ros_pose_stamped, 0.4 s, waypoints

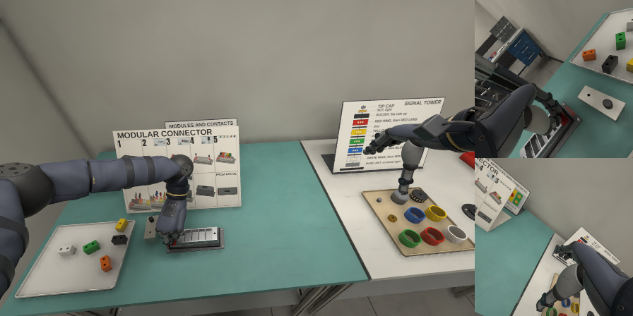R 408 -364 337, 0 0 -100, 100 0 0, 96, tips 15 -12 123, 21 106 124, 4 106 125, -13 107 122, -28 104 102. L 449 161 57, 0 0 -100, 94 -35 0, 5, tips 14 -36 124, 24 -55 125, 6 -58 125, -11 -43 56, -22 -42 51. Base. Head -6 43. Camera 133 -8 654, 73 -7 -68, -10 -99 0
right_pose: {position: {x: 0.4078, y: -0.3644, z: 0.3371}, orientation: {x: 0.707, y: 0.707, z: 0.000, w: 0.000}}
right_gripper: {position: 0.0960}
right_thumb: {thumb_x: 0.0149, thumb_y: -0.0120, thumb_z: 0.1231}
right_index: {index_x: 0.0211, index_y: 0.1056, index_z: 0.1242}
right_middle: {middle_x: 0.0039, middle_y: 0.1062, middle_z: 0.1253}
right_ring: {ring_x: -0.0125, ring_y: 0.1067, ring_z: 0.1216}
right_little: {little_x: -0.0282, little_y: 0.1044, little_z: 0.1022}
left_pose: {position: {x: 0.4491, y: 0.1609, z: 0.0568}, orientation: {x: 0.820, y: 0.572, z: 0.000, w: 0.001}}
left_gripper: {position: 0.0053}
left_thumb: {thumb_x: 0.0141, thumb_y: -0.0359, thumb_z: 0.1239}
left_index: {index_x: 0.0241, index_y: -0.0549, index_z: 0.1249}
left_middle: {middle_x: 0.0061, middle_y: -0.0577, middle_z: 0.1253}
left_ring: {ring_x: -0.0105, ring_y: -0.0432, ring_z: 0.0557}
left_little: {little_x: -0.0220, little_y: -0.0420, little_z: 0.0507}
base: {forward: 0.0000, left: 0.0000, turn_left: 0.000}
head: {pan: -0.102, tilt: 0.748}

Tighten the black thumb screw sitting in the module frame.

right_pose: {position: {x: 0.4079, y: -0.3646, z: 0.3369}, orientation: {x: 0.707, y: 0.707, z: 0.001, w: 0.000}}
left_pose: {position: {x: 0.4492, y: 0.1607, z: 0.0567}, orientation: {x: 0.817, y: 0.577, z: 0.001, w: 0.000}}
left_gripper: {position: 0.0048}
left_thumb: {thumb_x: 0.0141, thumb_y: -0.0355, thumb_z: 0.1239}
left_index: {index_x: 0.0238, index_y: -0.0548, index_z: 0.1246}
left_middle: {middle_x: 0.0061, middle_y: -0.0579, middle_z: 0.1254}
left_ring: {ring_x: -0.0104, ring_y: -0.0427, ring_z: 0.0556}
left_little: {little_x: -0.0214, little_y: -0.0413, little_z: 0.0510}
base: {forward: 0.0002, left: 0.0000, turn_left: 0.000}
